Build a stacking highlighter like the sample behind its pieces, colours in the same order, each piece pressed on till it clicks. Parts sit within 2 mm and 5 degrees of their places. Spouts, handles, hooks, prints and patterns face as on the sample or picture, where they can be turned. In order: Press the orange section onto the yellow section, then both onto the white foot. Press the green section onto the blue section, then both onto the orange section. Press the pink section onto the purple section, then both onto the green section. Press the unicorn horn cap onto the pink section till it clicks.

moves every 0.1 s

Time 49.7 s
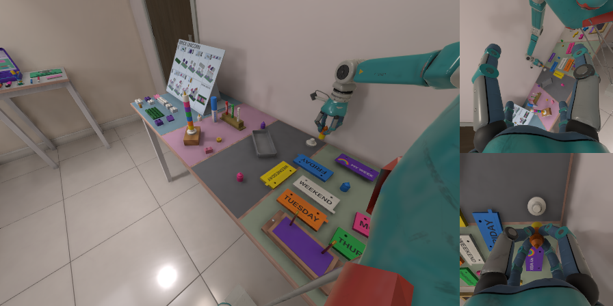C542 R590591387500600501600500491017t500487623i514500623m500517623r484500623e602512319 L434473284592527528526512404126t500573623i573500623m500427623r427500623e391502212 E458542

R497509507
R499505503
R500502500
hold
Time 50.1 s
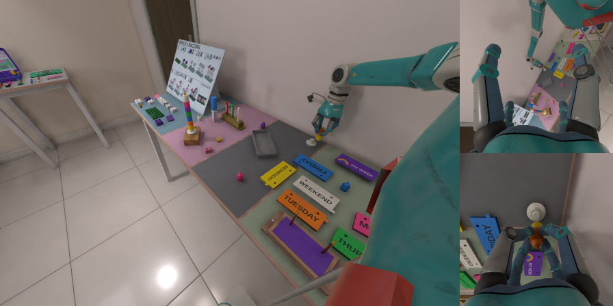C542 R590594389500600500600501492017t500487623i514500623m500517623r484500623e597513322 L434473284592527528526512404126t500573623i573500623m500427623r427500623e391502212 E458542

hold
hold
R496500504
R492501508
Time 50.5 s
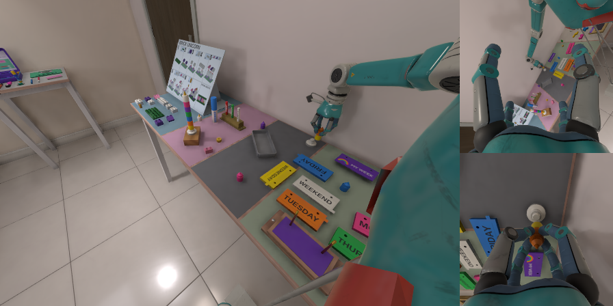C542 R588594390500600501600501492017t500487623i514500623m500517623r484500623e596513322 L434473284592527528526512404126t500573623i573500623m500427623r427500623e391502212 E458542

R492502508
R495503505
R498503502
R500502500
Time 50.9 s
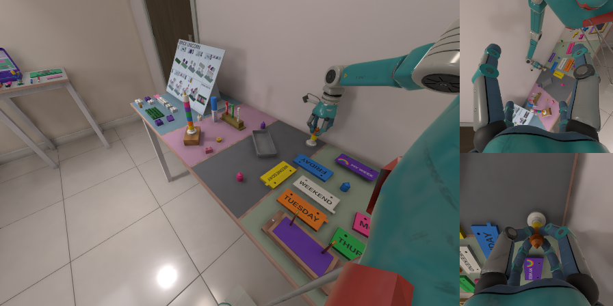C542 R587596392500600501600500492017t500487623i514500623m500517623r484500623e591514325 L434473284592527528526512404126t500573623i573500623m500427623r427500623e391502212 E458542

R500502500
R500502500
R500502500
R501503499
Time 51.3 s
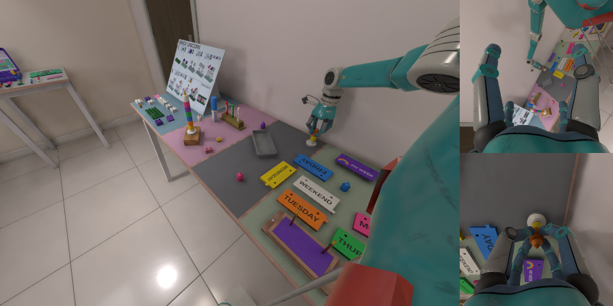C542 R586597392500600500600500492017t500487623i514500623m500517623r484500623e590514326 L434473284592527528526512404126t500573623i573500623m500427623r427500623e391502212 E458542

R501503499
R500503499
R500503499
R501505499t500519488i475500484m500472483r527500483
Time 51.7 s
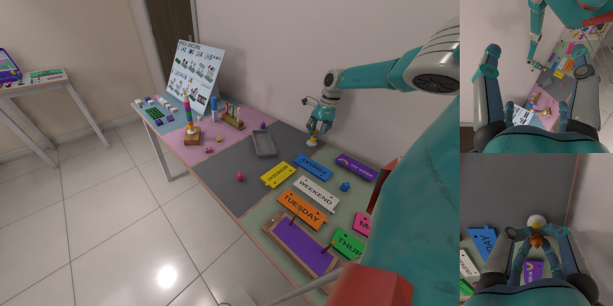C542 R587598393500600501600500492017t500487623i514500623m500517623r484500623e589514327 L434473284592527528526512404126t500573623i573500623m500427623r427500623e391502212 E458542

R501507499t500521486i472500481m500470480r529500480
R500508499t500523484i470500478m500467477r532500477
R500508498t500524483i469500476m500466475r533500475
Rt500524484r533500476
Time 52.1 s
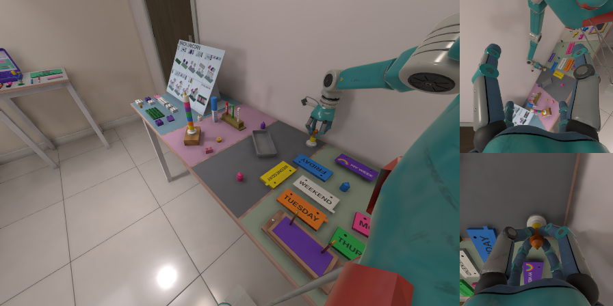C542 R587599393500600501600500492016t500488623i514500622m500517623r485500622e587514328 L434473284592527528526512404126t500573623i573500623m500427623r427500623e391502212 E458542

hold
hold
R501510498
R501512498
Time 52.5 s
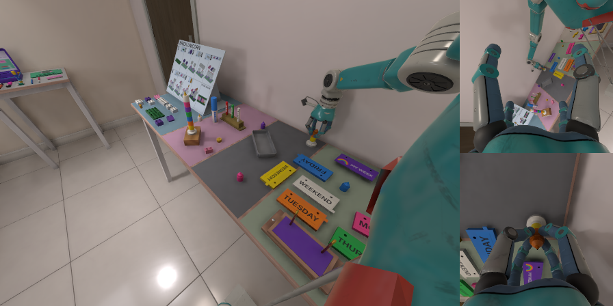C541 R587599393500600501600500492016t500488623i514500622m500517623r485500622e587514328 L434473284592527528526512404126t500573623i573500623m500427623r427500623e392502213 E458542

R500512497
hold
hold
R501514497
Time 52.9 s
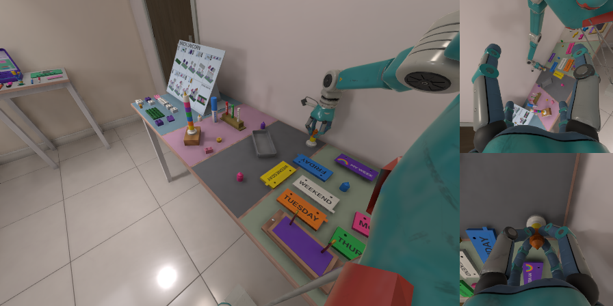C541 R587599394500600501600500492016t500488623i514500622m500517623r485500622e586514329 L434473284592527528526513404126t500573623i573500623m500427623r427500623e392502213 E458542

R501516497
R500516496
hold
hold
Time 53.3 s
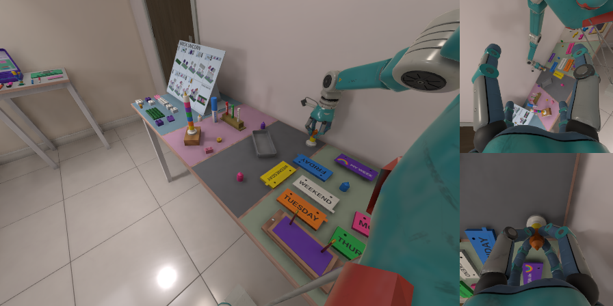C541 R587599394500600501600500492016t500488623i513500622m500517622r484500622e585514329 L434473284592527528526513404126t500573623i573500623m500427623r427500623e392502213 E458542

R500511497t500513493i483500491m500481491r519500491
R500507496t500501500i499500500m500499500r501500500
R500504497t500498500i501500500m500501500r499500500
R500501497t500497500i502500500m500502500r498500500
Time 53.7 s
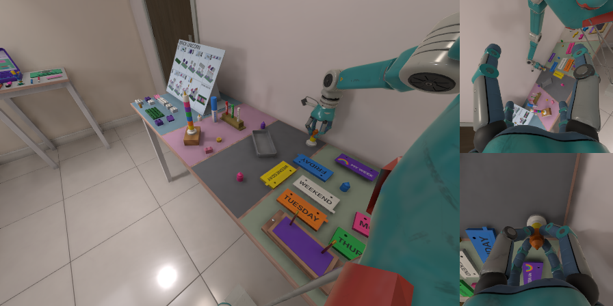C542 R587599393500600501600500492020t500486623i516500622m500519623r483500623e587514327 L434473284592527528526512404126t500573623i573500623m500427623r427500623e391502212 E458542

R500500497t500497500i503500500m500503500r497500500
R500498497t500490500i508500500m500507500r492500500
R501489498t500488500i512500500m500510500r489500500
R501477500t500491499i509500500m500507500r493500500
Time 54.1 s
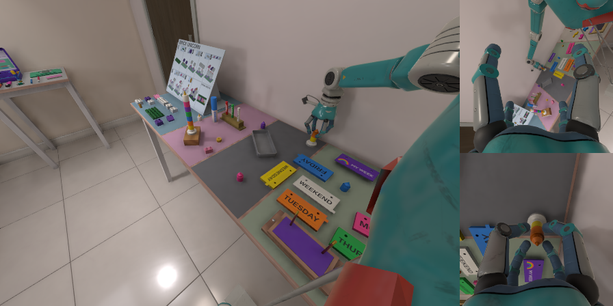C542 R587596392500600501600500492037t500476623i524500622m500526623r475500623e590514326 L434473284592527528526512404126t500573623i573500623m500427623r427500623e391502212 E458542

R501472498501501500500t500496500i505500501m500502500e522495489
R502471494503502501500
R508473484505503501500m500499500
R513477473507505502500
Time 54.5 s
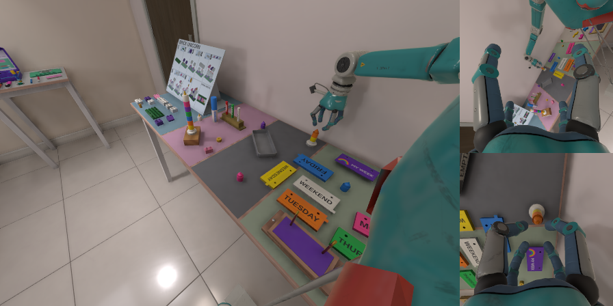C542 R589584387499600507599502488040t500474623i527500623m500527623r473500623e603511319 L434473284592527528526512404126t500573623i573500623m500427623r427500623e391502212 E458542

R519484461510507503500e549494449
R523489455513509505500
R526495453514510506500
R528498452514511506500
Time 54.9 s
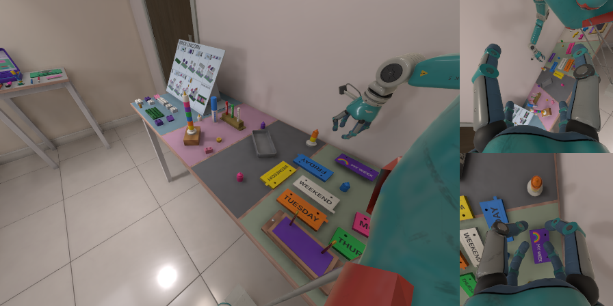C542 R599580369494596526596512476040t500474623i527500623m500527623r473500623e624508294 L434473284592527528526512404126t500573623i573500623m500427623r427500623e391502212 E458542

R529501453512512505500e520500432
R531503452509512505500e511501433
R531504454506513504500
R531505455502513503500
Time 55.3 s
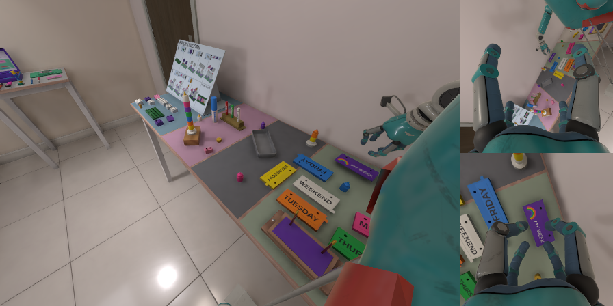C542 R612582349495592539589522460040t500474623i527500623m500527623r473500623e630507265 L434473284592527528526512404126t500573623i573500623m500427623r427500623e391502212 E458542

R530507456497513502500
R530509456494513500500
R529509458490513498500
R529509458487513497500
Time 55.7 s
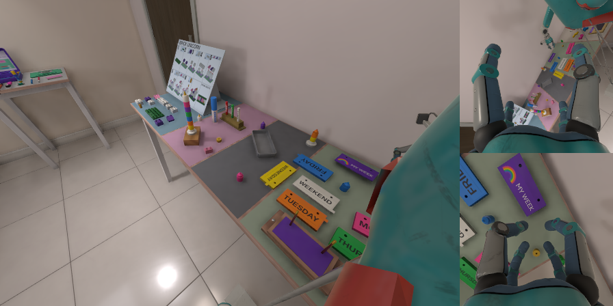C542 R626585330502596529579516441040t500474623i527500623m500527623r473500623e630503251 L434473284592527528526512404126t500573623i573500623m500427623r427500623e391502212 E458542

R529510460486512496500
R528511462486511495500
R527511463487510494500
R525511465488508494500
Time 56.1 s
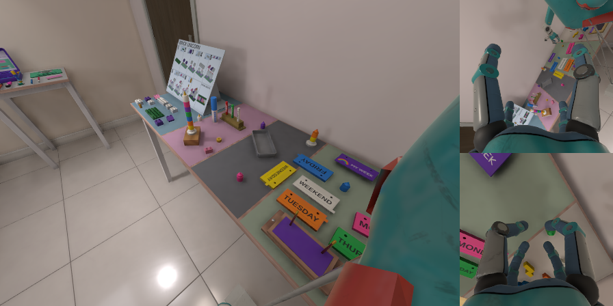C542 R636590315512599511570499428040t500474623i527500623m500527623r473500623e631500247 L434473284592527528526512404126t500573623i573500623m500427623r427500623e391502212 E458542

R521511470490506495500e498502496
R518510476493505497500
R512508484496503498500
R508506490
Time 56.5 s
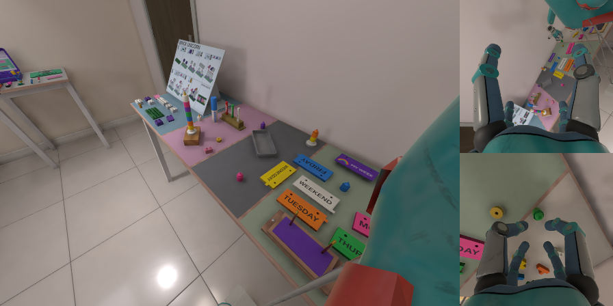C542 R645595303518598498564487424040t500474623i527500623m500527623r473500623e630500245 L434473284592527528526512404126t500573623i573500623m500427623r427500623e391502212 E458542

R504504495500500500500
hold
R500500499
hold
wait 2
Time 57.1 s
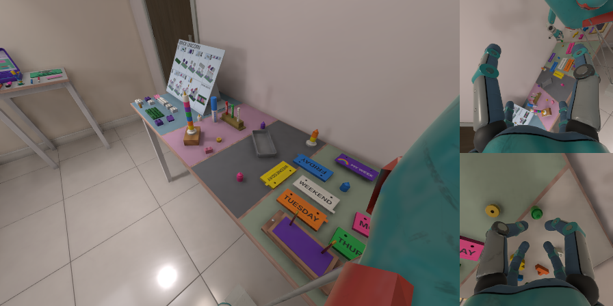C542 R645596302518598499564488424040t500474623i527500623m500527623r473500623e630501245 L434473284592527528526512404126t500573623i573500623m500427623r427500623e391502212 E458542

R504506506
R507515512
R507522512
R505523508500499500500
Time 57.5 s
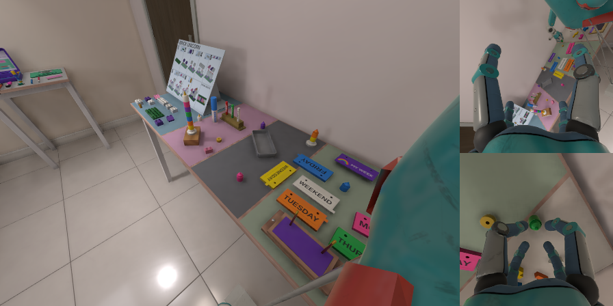C542 R647602306517598498564488424040t500474623i527500623m500527623r473500623e629505250 L434473284592527528526512404126t500573623i573500623m500427623r427500623e391502212 E458542

R503519504
R501514501
R500508499
R500503499
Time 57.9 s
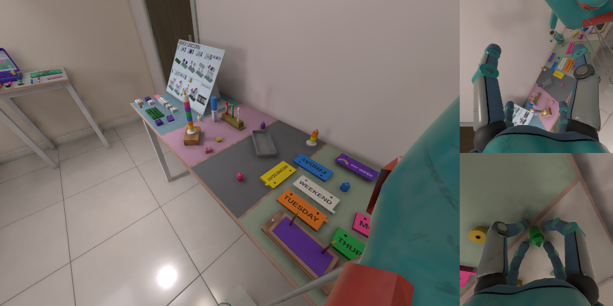C542 R648609307517598499564488424040t500474623i527500623m500527623r473500623e627510254 L434473284592527528526512404126t500573623i573500623m500427623r427500623e391502212 E458542

hold
hold
Rt500505500i496500500m500496500r503500500
Ri495500500r504500500
Rt500505500i495500500m500495500
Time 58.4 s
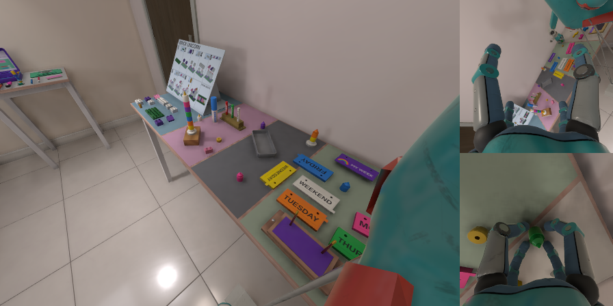C542 R648609307517598499564488425034t500477623i524500623m500524623r475500623e627510254 L434473284592527528526512404126t500573623i573500623m500427623r427500623e391502212 E458542

Rt500505500i495500500m500495500r504500500
Rt500505500i495500500m500495500r504500500
Rt500505500i495500500m500495500r504500500
Rt500505500i494500500m500495500r504500500
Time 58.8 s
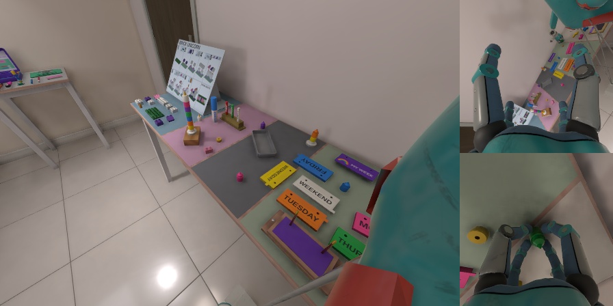C542 R648609307517598499564488425023t500483623i519500623m500519623r479500623e627510254 L434473284592527528526512404126t500573623i573500623m500427623r427500623e391502212 E458542

Rt500505500i494500500m500495500r504500500
Rt500500499i499500500m500500499r504500501
Rt500500499m500500499r504500500
Ri500500499r505500500
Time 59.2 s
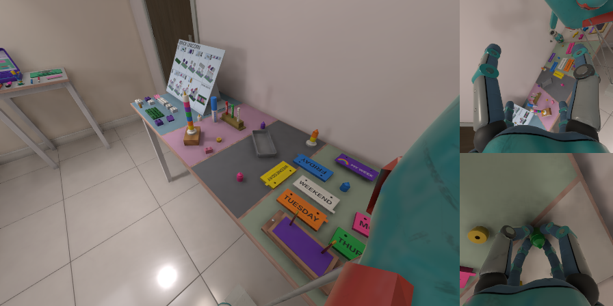C542 R648609307517598499564488425022t500484623i518500624m500519623r483500624e627510254 L434473284592527528526512404126t500573623i573500623m500427623r427500623e391502212 E458542

Rt500511496i484500493m500485494r512500494
Rt500518491i474500485m500475487r521500487
Ri475500486
Rt500517490i473500483m500474484r522500485
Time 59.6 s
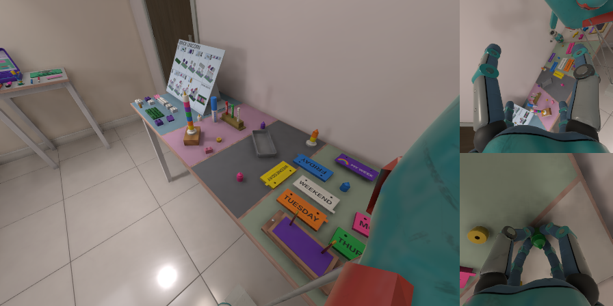C542 R648609307517598499564488425018t500487623i516500623m500517623r486500622e627510254 L434473284592527528526512404126t500573623i573500623m500427623r427500623e391502212 E458542

Rr521500486
R500498500r521500487
R500490500r520500488
R499480501
